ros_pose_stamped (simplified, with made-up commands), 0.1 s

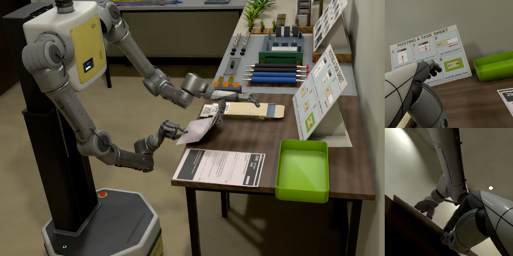R 450 82 8, 99 -11 1, -1 0 100, 0, tips 17 39 134, 19 51 134, 7 48 67, -11 46 60. L 676 101 81, 44 -21 -87, -86 -37 -35, 104, tips 6 39 115, 25 -143 112, 6 -143 112, -11 -143 108. Base. Camera 1047 -1528 1000, -29 82 -49, 95 29 -7
right_pose: {position: {x: 0.4495, y: 0.0819, z: 0.0075}, orientation: {x: 0.524, y: 0.471, z: 0.474, w: 0.528}}
right_gripper: {position: 0.0000}
right_thumb: {thumb_x: 0.0166, thumb_y: 0.0390, thumb_z: 0.1343}
right_index: {index_x: 0.0188, index_y: 0.0509, index_z: 0.1336}
right_middle: {middle_x: 0.0070, middle_y: 0.0483, middle_z: 0.0675}
right_ring: {ring_x: -0.0112, ring_y: 0.0465, ring_z: 0.0601}
left_pose: {position: {x: 0.6765, y: 0.1014, z: 0.0814}, orientation: {x: -0.789, y: 0.560, z: -0.250, w: 0.043}}
left_gripper: {position: 0.1037}
left_thumb: {thumb_x: 0.0058, thumb_y: 0.0387, thumb_z: 0.1150}
left_index: {index_x: 0.0247, index_y: -0.1426, index_z: 0.1116}
left_middle: {middle_x: 0.0063, middle_y: -0.1430, middle_z: 0.1124}
left_ring: {ring_x: -0.0111, ring_y: -0.1434, ring_z: 0.1084}
base: {forward: 0.0000, left: 0.0000, turn_left: 0.000}

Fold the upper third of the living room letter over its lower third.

right_pose: {position: {x: 0.4532, y: 0.0818, z: 0.0059}, orientation: {x: 0.526, y: 0.473, z: 0.471, w: 0.526}}
right_gripper: {position: 0.0005}
right_thumb: {thumb_x: 0.0211, thumb_y: 0.0740, thumb_z: 0.1174}
right_index: {index_x: 0.0249, index_y: 0.0243, index_z: 0.1169}
right_middle: {middle_x: 0.0070, middle_y: 0.0483, middle_z: 0.0679}
right_ring: {ring_x: -0.0112, ring_y: 0.0457, ring_z: 0.0607}
left_pose: {position: {x: 0.6463, y: 0.1021, z: 0.0891}, orientation: {x: -0.786, y: 0.563, z: -0.250, w: 0.043}}
left_thumb: {thumb_x: 0.0046, thumb_y: 0.0524, thumb_z: 0.1019}
left_ring: {ring_x: -0.0117, ring_y: -0.1426, ring_z: 0.1088}
base: {forward: 0.0001, left: 0.0002, turn_left: 0.000}
